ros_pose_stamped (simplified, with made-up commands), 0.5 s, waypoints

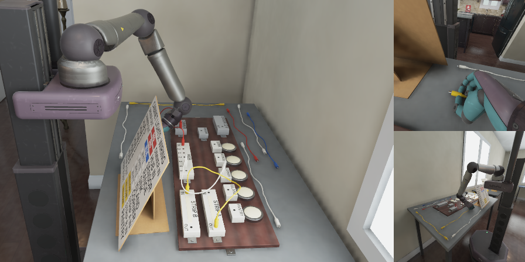R 246 173 801, -7 -51 -86, -100 10 2, 1, tips 18 34 106, 19 56 107, 6 44 71, -10 40 63, -21 39 57. Base. Camera 259 -981 1510, 12 88 -46, 99 -11 6
pose: {position: {x: 0.2458, y: 0.1728, z: 0.8011}, orientation: {x: 0.650, y: -0.712, z: 0.170, w: 0.204}}
gripper: {position: 0.0005}
thumb: {thumb_x: 0.0181, thumb_y: 0.0345, thumb_z: 0.1056}
index: {index_x: 0.0187, index_y: 0.0560, index_z: 0.1072}
middle: {middle_x: 0.0061, middle_y: 0.0440, middle_z: 0.0706}
ring: {ring_x: -0.0097, ring_y: 0.0401, ring_z: 0.0628}
little: {little_x: -0.0208, little_y: 0.0392, little_z: 0.0569}
base: {forward: 0.0000, left: 0.0000, turn_left: 0.000}

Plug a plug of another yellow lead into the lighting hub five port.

pose: {position: {x: 0.3010, y: 0.1543, z: 0.8862}, orientation: {x: 0.627, y: -0.767, z: -0.062, w: 0.121}}
gripper: {position: 0.0000}
thumb: {thumb_x: 0.0179, thumb_y: 0.0389, thumb_z: 0.1040}
index: {index_x: 0.0197, index_y: 0.0525, index_z: 0.1058}
middle: {middle_x: 0.0061, middle_y: 0.0441, middle_z: 0.0647}
ring: {ring_x: -0.0096, ring_y: 0.0401, ring_z: 0.0588}
little: {little_x: -0.0205, little_y: 0.0393, little_z: 0.0532}
